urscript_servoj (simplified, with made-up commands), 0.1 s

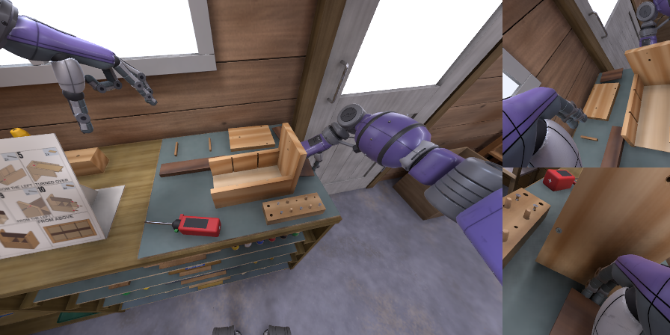R joints 88 37 -68 59 106 -74 -80, 564 -190 33, 0 0 -100, -2 100 0, 67, tips 15 6 125, 24 88 125, 7 89 125, -10 42 56. L joints 98 70 -40 118 93 -86 12, 443 242 335, 0 0 -100, -82 58 0, 96, tips 15 12 123, 23 -105 124, 6 -107 125, -10 -40 66. Torso joints 440. Base. Head 0 49. Camera 161 0 500, 66 0 -75, 0 -100 0
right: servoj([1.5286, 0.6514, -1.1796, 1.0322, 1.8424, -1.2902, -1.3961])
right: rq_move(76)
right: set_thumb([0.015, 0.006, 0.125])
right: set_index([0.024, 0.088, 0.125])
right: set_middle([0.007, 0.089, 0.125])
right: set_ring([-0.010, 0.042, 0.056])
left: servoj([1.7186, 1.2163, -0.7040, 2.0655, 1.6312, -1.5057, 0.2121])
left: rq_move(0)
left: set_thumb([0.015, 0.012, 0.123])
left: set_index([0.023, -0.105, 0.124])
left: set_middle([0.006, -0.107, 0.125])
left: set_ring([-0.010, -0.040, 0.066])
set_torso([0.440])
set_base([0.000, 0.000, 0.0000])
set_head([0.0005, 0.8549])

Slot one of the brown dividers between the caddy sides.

right: servoj([1.5310, 0.6531, -1.1786, 1.0362, 1.8424, -1.2927, -1.3922])
right: rq_move(116)
right: set_thumb([0.016, 0.019, 0.124])
right: set_index([0.023, 0.081, 0.125])
right: set_middle([0.006, 0.084, 0.124])
left: servoj([1.7033, 1.2167, -0.6992, 2.0519, 1.6396, -1.4795, 0.1844])
left: rq_move(4)
left: set_thumb([0.015, 0.003, 0.124])
left: set_index([0.023, -0.097, 0.125])
left: set_middle([0.006, -0.102, 0.125])
set_base([0.000, 0.000, 0.0001])
set_head([-0.0023, 0.8519])
